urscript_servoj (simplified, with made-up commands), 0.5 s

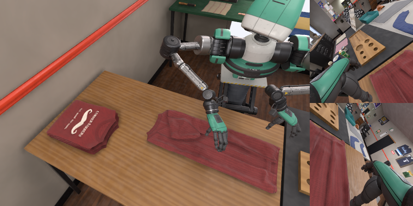R joints 126 61 -126 117 52 -32 34, 569 -180 936, 36 -9 -93, 73 64 22, 95, tips 15 -9 124, 21 101 125, 4 102 125, -12 103 122, -28 99 105. L joints 110 30 -99 111 77 -115 151, 460 120 948, 6 -1 -100, -28 -96 -1, 91, tips 15 5 125, 21 -99 126, 4 -102 125, -12 -102 121, -28 -101 104. Torso joints 214. Base. Camera 1102 -326 1746, -65 -17 -74, -22 97 -3
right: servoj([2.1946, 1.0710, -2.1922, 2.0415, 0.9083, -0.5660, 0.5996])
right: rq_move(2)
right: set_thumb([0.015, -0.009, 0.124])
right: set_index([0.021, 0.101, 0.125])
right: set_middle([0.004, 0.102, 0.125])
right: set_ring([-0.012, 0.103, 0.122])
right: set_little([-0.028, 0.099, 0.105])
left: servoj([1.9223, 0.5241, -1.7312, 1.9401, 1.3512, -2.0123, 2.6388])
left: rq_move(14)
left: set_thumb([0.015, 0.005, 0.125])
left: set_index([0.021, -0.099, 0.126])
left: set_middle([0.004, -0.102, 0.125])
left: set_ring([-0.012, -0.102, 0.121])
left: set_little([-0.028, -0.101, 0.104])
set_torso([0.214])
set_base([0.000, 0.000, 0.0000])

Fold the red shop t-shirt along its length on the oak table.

right: servoj([2.1734, 0.8624, -2.1795, 1.8868, 1.0672, -0.4819, 0.4351])
right: rq_move(133)
right: set_thumb([0.015, 0.018, 0.124])
right: set_index([0.021, 0.076, 0.125])
right: set_middle([0.004, 0.077, 0.125])
right: set_ring([-0.012, 0.079, 0.122])
right: set_little([-0.028, 0.078, 0.109])
left: servoj([1.9914, 0.5396, -1.8390, 2.0071, 1.3306, -1.9131, 2.7644])
left: rq_move(134)
left: set_thumb([0.015, -0.019, 0.124])
left: set_index([0.021, -0.076, 0.126])
left: set_middle([0.004, -0.079, 0.126])
left: set_ring([-0.012, -0.077, 0.121])
left: set_little([-0.027, -0.082, 0.109])
set_torso([0.213])
set_base([0.000, 0.000, 0.0003])
